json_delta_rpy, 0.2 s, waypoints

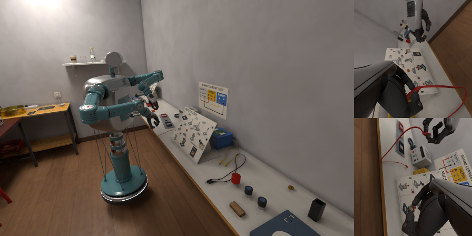R 476 -229 204, 32 -10 -94, 30 96 0, 8, tips 17 30 107, 18 63 108, 6 44 74. L 407 -1 261, 16 21 -97, -80 60 0, 1, tips 18 -34 107, 19 -56 108, 6 -45 63. Base. Camera 847 -1283 698, -19 91 -36, 98 19 -4

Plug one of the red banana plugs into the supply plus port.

{"right": {"grip": 0.08, "thumb": {"thumb_x": -0.1, "thumb_y": -0.1, "thumb_z": -0.7}, "index": {"index_x": 0.0, "index_y": 0.1, "index_z": 0.1}, "middle": {"middle_x": -0.1, "middle_y": 0.1, "middle_z": -0.6}}, "left": {"position": {"x": 0.0, "y": 0.0, "z": 0.1}, "grip": 0.00, "thumb": {"thumb_x": 0.2, "thumb_y": -4.2, "thumb_z": -1.9}, "index": {"index_x": 1.2, "index_y": 4.6, "index_z": -2.2}, "middle": {"middle_x": 0.0, "middle_y": 0.0, "middle_z": -0.7}}, "base": {"forward": 0.0, "left": -0.2, "turn_left": 0.0}}
